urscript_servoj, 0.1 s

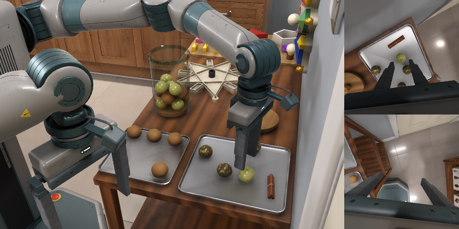R joints 102 41 -86 100 100 -99 77, 605 -222 166, 0 0 -100, -27 -96 0, 128. L joints 100 11 -108 49 109 -85 24, 786 114 76, -1 0 -100, -20 -98 1, 47. Torso joints 580. Base. Camera 925 -511 636, -39 73 -56, 90 44 -5
servoj([1.7727, 0.7085, -1.5054, 1.7484, 1.7530, -1.7353, 1.3373]) # right
rq_move(0) # right
servoj([1.7485, 0.1835, -1.8896, 0.8511, 1.8989, -1.4798, 0.4201]) # left
rq_move(161) # left
set_torso([0.580])
set_base([0.000, 0.000, 0.0000])

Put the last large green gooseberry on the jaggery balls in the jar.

servoj([1.7723, 0.7082, -1.5055, 1.7472, 1.7530, -1.7352, 1.3365]) # right
servoj([1.7491, 0.1929, -1.8896, 0.8684, 1.8933, -1.4656, 0.4275]) # left
set_base([0.000, 0.000, 0.0002])
